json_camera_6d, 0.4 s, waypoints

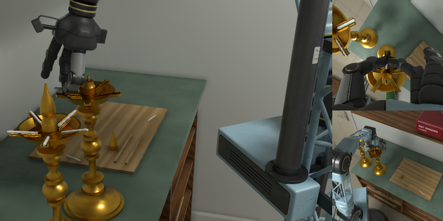R -231 -51 1059, -26 91 32, -40 -41 82, 0, tips 0 -14 158, 30 101 173, 0 8 160, -30 100 174. Base. Camera 756, 3 -90 -43
{"arm": {"position": [-0.231, -0.051, 1.059], "rotation": [-0.881, -0.083, -0.465, -0.397, -0.405, 0.824], "gripper": 0.000, "thumb": [0.000, -0.014, 0.158], "index": [0.030, 0.101, 0.173], "middle": [0.000, 0.008, 0.160], "ring": [-0.030, 0.100, 0.174]}, "base": [0.000, 0.000, 0.000]}

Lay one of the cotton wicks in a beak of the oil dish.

{"arm": {"position": [-0.232, -0.045, 1.062], "rotation": [-0.881, -0.083, -0.465, -0.396, -0.406, 0.824], "gripper": 0.000, "thumb": [0.000, -0.010, 0.156], "index": [0.030, 0.101, 0.174], "middle": [0.000, 0.003, 0.157], "ring": [-0.030, 0.100, 0.174]}, "base": [0.000, 0.000, 0.001]}
